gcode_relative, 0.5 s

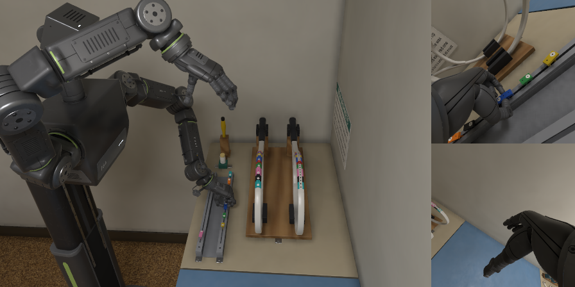R 484 -143 722, 0 0 -100, 100 0 0, 81, tips 13 -10 103, 18 89 104, 3 90 105, -11 90 102, -24 88 86. L 396 249 35, 6 0 -100, -99 -9 -6, 5, tips 14 -26 90, 16 -49 92, 5 -37 63, -8 -34 55, -17 -33 50. Base. Camera 683 -836 1097, -23 80 -56, 97 22 -8

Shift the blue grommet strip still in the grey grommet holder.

T2 G91 G1 X0.1 Y-0.2 Z9.5 A0.0 B0.0 C0.0 S0.0
T2 M100 (thumb) 0.2 -4.2 -2.0
T2 M100 (index) 0.8 4.6 -3.0
T2 M100 (middle) 0.1 0.0 -4.9
T2 M100 (ring) 0.9 0.1 -4.2
T2 M100 (little) 0.6 0.0 -2.9
